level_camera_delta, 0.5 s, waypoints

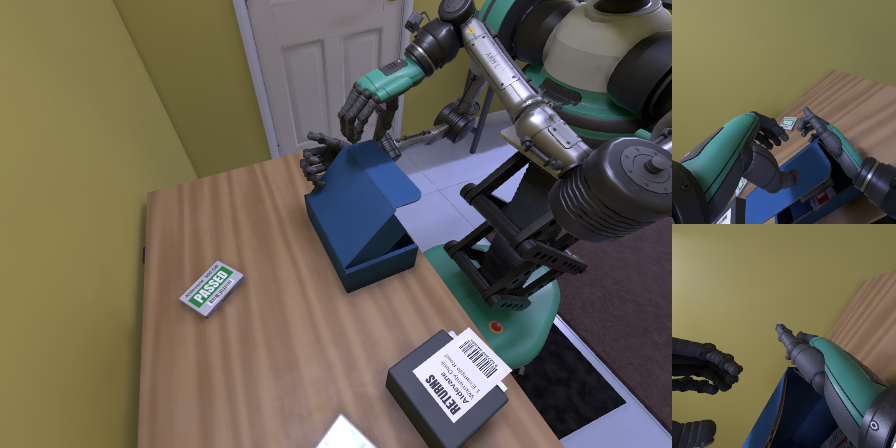R -32 384 501, -14 -28 -95, -99 -5 16, 0, tips 64 96 80, 23 81 105, 5 84 111, -13 78 106, -32 68 91. L 35 323 528, -23 97 -10, 93 25 28, 47, tips 15 -16 124, 21 -78 125, 4 -78 125, -12 -78 121, -27 -80 109. Base. Camera 552, -4 73 68, 100 6 0

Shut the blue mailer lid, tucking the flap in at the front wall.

R499504500500501499500t500500500i500500500m500500500r500500500l497500499 L502537501498500505501t500501500i500500500m500500500r500500500l500500500 B500500500
